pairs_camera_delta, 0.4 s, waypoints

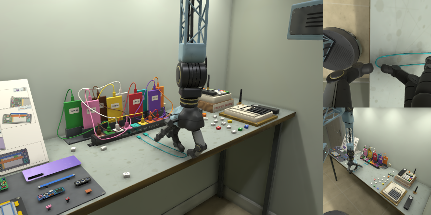R 85 159 833, -3 95 32, -63 -26 73, 17, tips 0 -21 158, 30 125 156, 0 19 160, -30 124 157. Base. Camera 1231, 0 -96 -29

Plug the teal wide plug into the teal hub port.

position x=+1 y=-40 z=-13 grip=+1 thumb thumb_x=+0 thumb_y=+0 thumb_z=+0 index index_x=+0 index_y=+0 index_z=+0 middle middle_x=+0 middle_y=-1 middle_z=+0 ring ring_x=+0 ring_y=+0 ring_z=+0
